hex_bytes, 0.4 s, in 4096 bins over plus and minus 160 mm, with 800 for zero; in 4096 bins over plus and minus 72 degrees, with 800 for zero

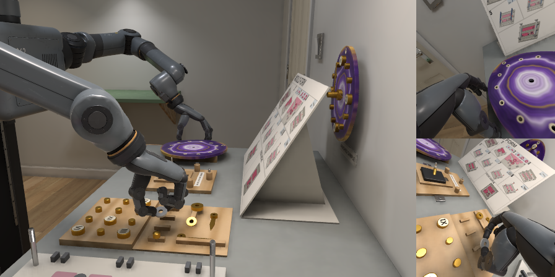R -82 288 571, 0 100 -1, 91 1 40, 7, tips 17 28 108, 25 60 109, 6 44 68, -13 41 59. L -50 302 1158, 1 99 -12, -99 -1 -15, 82, tips 17 3 123, 28 -96 125, 6 -96 125, -17 -96 121. Base. Camera 313, 0 25 97, 100 0 0

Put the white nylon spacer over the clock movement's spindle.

B5195F6B9800800800FFF8008008008008008008008007E18008077F480080080080080080026A800800800800800800800800800800800800800800800
